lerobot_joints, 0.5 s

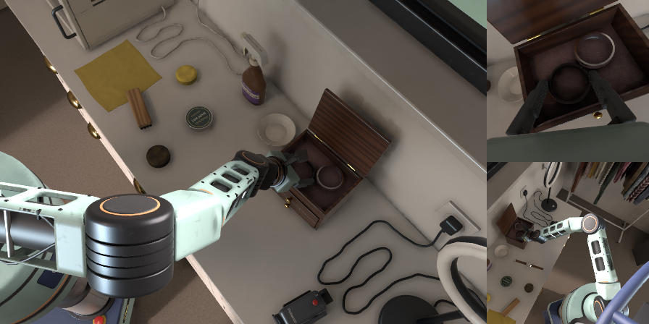R joints 11 73 42 97 21 -22 110, 675 281 112, 56 44 -71, 62 -79 0, 67. Torso joints 288. Camera 574 -168 1066, -4 43 -90, 99 12 1
{"j1.pos": 11.0, "j2.pos": 72.8, "j3.pos": 41.6, "j4.pos": 97.2, "j5.pos": 21.3, "j6.pos": -22.2, "j7.pos": 110.3, "grip.pos": 83, "t1.pos": 288.5}

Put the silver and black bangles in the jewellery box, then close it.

{"j1.pos": 10.9, "j2.pos": 72.4, "j3.pos": 41.4, "j4.pos": 97.4, "j5.pos": 21.2, "j6.pos": -22.0, "j7.pos": 110.8, "grip.pos": 100, "t1.pos": 288.2}
